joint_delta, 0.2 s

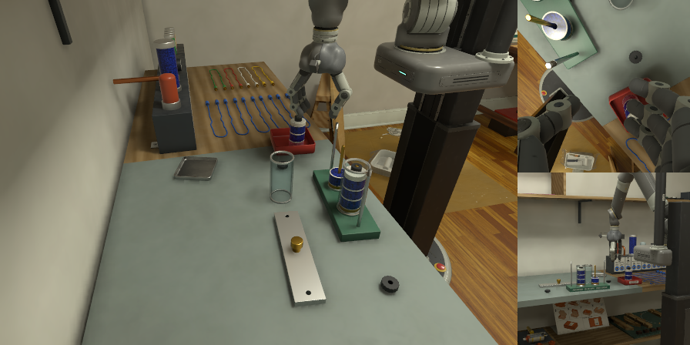R joints -72 25 -60 131 22 48 14, 431 126 188, 0 0 -100, 77 -63 0, 61, tips 0 -43 176, 30 41 178, 0 41 178, -30 41 178. Torso joints 870. Base. Camera 781 907 548, -19 -81 -56, -97 23 -1

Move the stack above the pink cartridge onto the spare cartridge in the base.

R611528528521563465435501t500500500i500500500m500500500r500500500 T499 B500500500
